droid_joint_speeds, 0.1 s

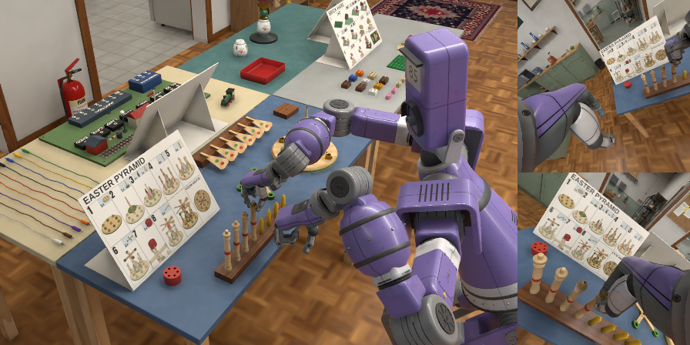R joints 123 12 -87 94 50 -96 93, 577 40 162, 5 -1 -100, 97 -25 5, 5, tips 15 31 124, 16 59 125, 7 44 66, -10 41 58. L joints 16 89 63 125 94 -99 36, 383 358 342, 0 0 -100, -100 -4 0, 24, tips 15 -19 124, 15 -75 126, 6 -43 74, -10 -40 66. Torso joints 331. Base. Camera 195 1227 1167, 24 -78 -58, -96 -29 0

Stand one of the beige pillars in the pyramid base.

[0.05, 0.12, 0.06, -0.08, 0.04, 0.06, -0.19, 1.00, 0.000, 0.000, 0.000, 0.000, 0.000, 0.000, 0.000, 0.001, -0.014, 0.000, 0.000, 0.000, 0.00, 0.01, 0.00, 0.00, 0.00, 0.01, 0.01, 0.75, 0.000, 0.000, 0.000, 0.000, 0.000, 0.000, 0.000, 0.000, 0.000, 0.000, 0.000, 0.000, 0.000, 0.000, 0.000, 0.00]
